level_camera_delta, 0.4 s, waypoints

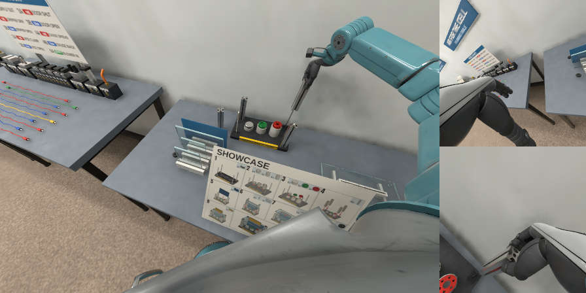R 370 326 596, -3 100 0, 26 1 97, 23, tips 14 27 124, 22 64 126, 7 65 125. L -479 177 142, 0 100 0, 34 0 -94, 96, tips 15 12 123, 21 -106 124, 4 -106 125. Base. Head -20 52. Camera 1390, 0 79 62, 100 0 0

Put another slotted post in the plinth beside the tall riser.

R500588500500500500485t504536485i498478492m499484493 L500500500 B500500500
